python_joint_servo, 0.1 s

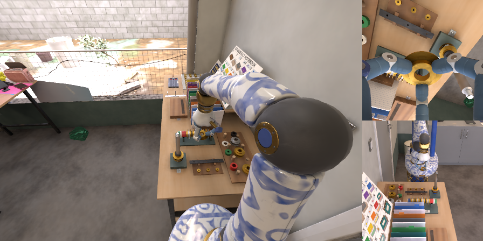R joints 17 8 24 106 -4 67 -77, 451 33 248, 0 0 -100, 9 100 0, 30, tips 0 -24 132, 20 10 132, -20 11 132. Torso joints 504. Base. Camera 23 147 735, 73 -4 -68, -5 -100 0
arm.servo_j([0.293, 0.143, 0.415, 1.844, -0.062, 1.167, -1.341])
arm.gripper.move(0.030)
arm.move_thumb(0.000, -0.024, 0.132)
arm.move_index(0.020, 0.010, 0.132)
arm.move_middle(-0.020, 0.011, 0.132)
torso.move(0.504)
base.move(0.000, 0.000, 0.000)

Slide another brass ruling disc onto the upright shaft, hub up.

arm.servo_j([0.193, 0.200, 0.460, 1.771, -0.086, 1.190, -1.194])
arm.gripper.move(0.015)
arm.move_thumb(0.000, -0.017, 0.128)
arm.move_index(0.007, 0.004, 0.124)
arm.move_middle(-0.007, 0.005, 0.124)
